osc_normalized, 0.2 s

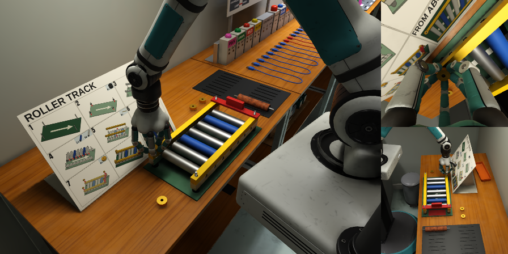R 512 182 80, 0 0 -100, -100 0 0, 24, tips 0 -22 147, 19 -6 147, 11 14 147, -12 17 147, -21 -6 147. Base. Camera -41 501 662, 60 -50 -63, -65 -76 -1

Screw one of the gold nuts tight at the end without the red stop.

[0.002, 0.002, 0.000, -0.002, 0.002, -0.622, 0.90, 0.000, 0.020, -0.008, -0.025, 0.010, -0.014, -0.015, -0.016, -0.006, 0.015, -0.020, -0.015, 0.027, 0.004, -0.010, 0.000, 0.000, 0.000]
